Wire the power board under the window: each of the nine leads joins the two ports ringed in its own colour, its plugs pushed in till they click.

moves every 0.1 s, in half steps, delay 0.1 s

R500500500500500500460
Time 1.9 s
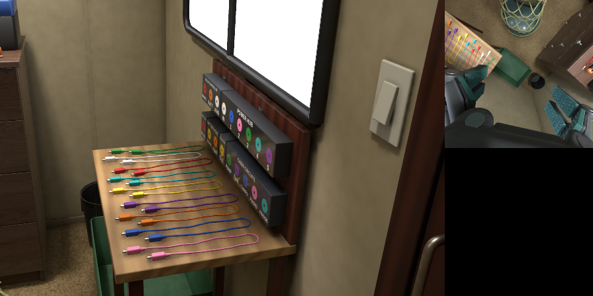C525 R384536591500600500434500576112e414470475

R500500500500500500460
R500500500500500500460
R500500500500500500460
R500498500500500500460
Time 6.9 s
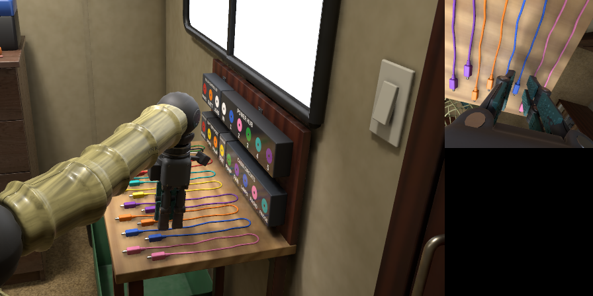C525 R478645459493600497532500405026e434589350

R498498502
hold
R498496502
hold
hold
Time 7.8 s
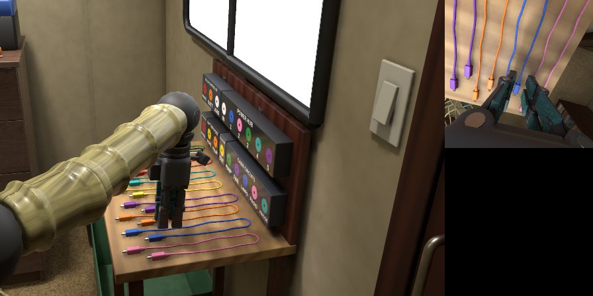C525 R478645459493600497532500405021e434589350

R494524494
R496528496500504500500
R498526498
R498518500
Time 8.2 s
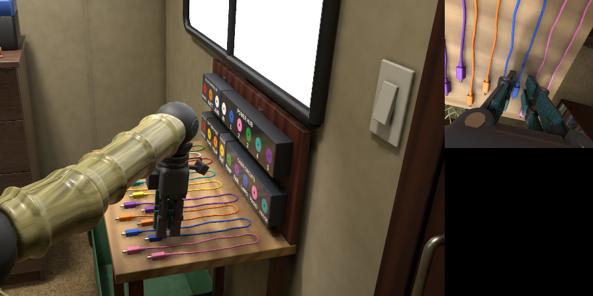C525 R477651458492600497530500405021e433590349

R498510500
hold
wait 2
R500502500
R500504500
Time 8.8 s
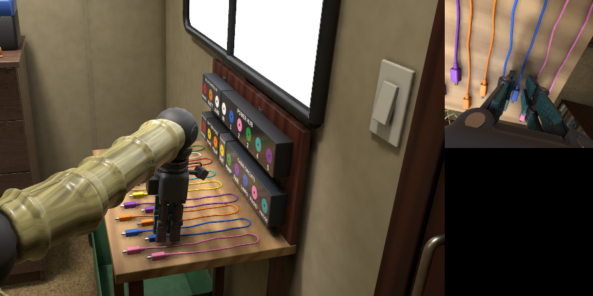C525 R477652457493600497530500405021e433590349

R500504502502502500500
R498504502
R498504500500500500500
R498506500
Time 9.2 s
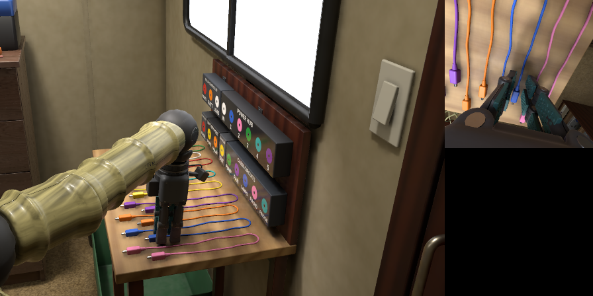C525 R477653457492600498529501404021e433590349

R500500502500500500500
hold
hold
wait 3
R500498500500500500479
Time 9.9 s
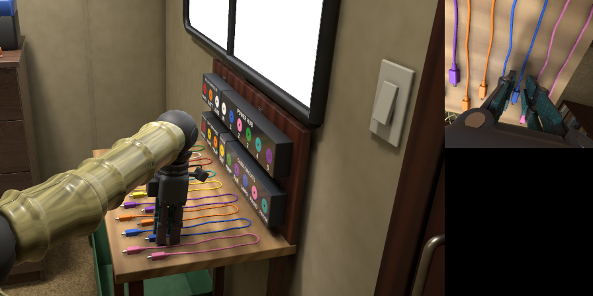C525 R477653458493600498529500404021e433590349

hold
hold
R498500500
hold
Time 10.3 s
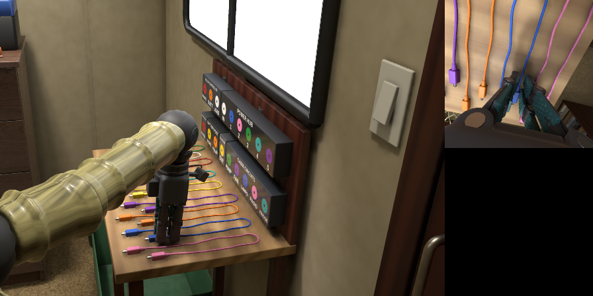C525 R477653457493600498529500404012e433590349

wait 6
R498492500
R500478502500502500500
R502454504500510500500
R504436508498520500500
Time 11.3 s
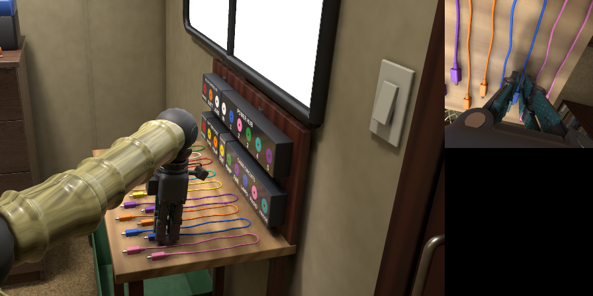C525 R477650457492600498528501404012e433590349

R509430518498542502500
R515434526500564502500
R521452531500584502500
R523474533500596502500
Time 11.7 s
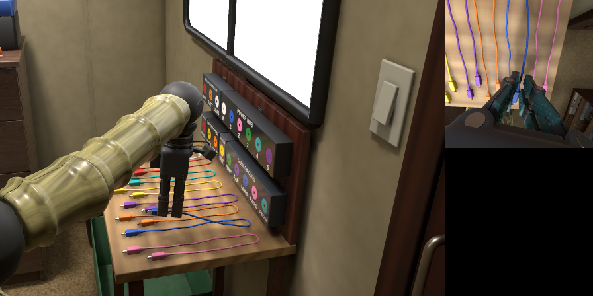C525 R480636461492600501491500400012e437587352

R525488537500600502500
R523496537500602500500
R523498537502602500500
R525500537502604500500
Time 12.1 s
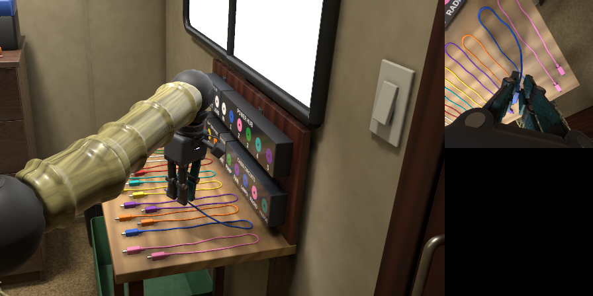C525 R485634469493600507426500433012e441583356

R525500535502600500500
R523500535502598498500
R523498535502598498500
R523498535502598498500
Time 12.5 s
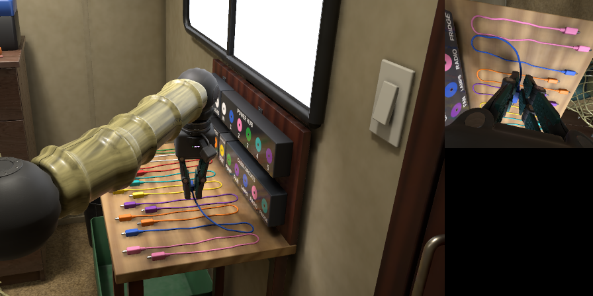C525 R490634476500599511400500501012e445579360

R525500535502598498500
R525504533502598498500
R527508533502596498500
R529514533502586496500
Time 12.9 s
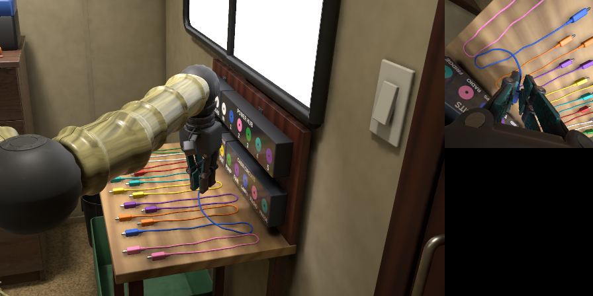C525 R496635484509599509426500567012e451573367

R533518533502572496500e533478545
R533518525500552498500e527488535
R528514517500532500500e519490527
R518506509
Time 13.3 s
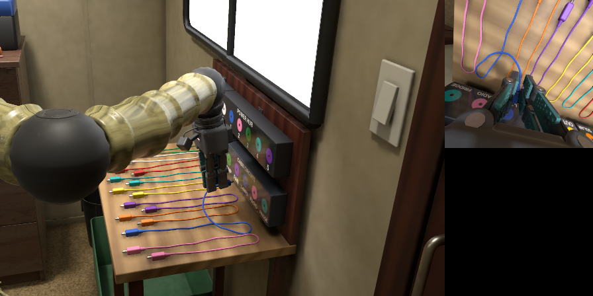C525 R503639489513599504464501593012e457570375

R510500506500504498500
hold
hold
hold
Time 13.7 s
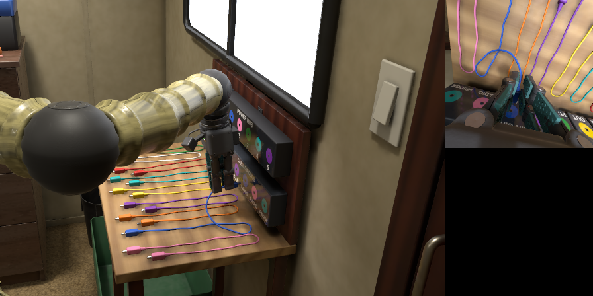C525 R505639490514599504468501595012e458569376

hold
R500496500502500500500
R502494500
R504492502
R504492502
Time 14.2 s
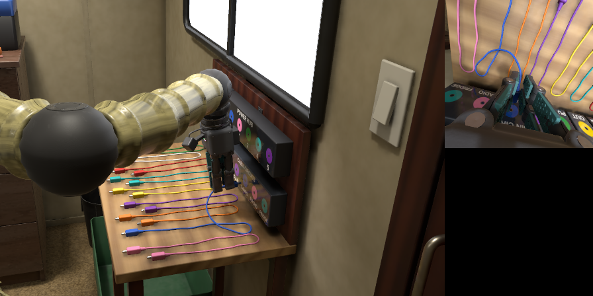C525 R506639490514599505468500595012e457569376

R506494504
R508496504
R510498504
R510500504
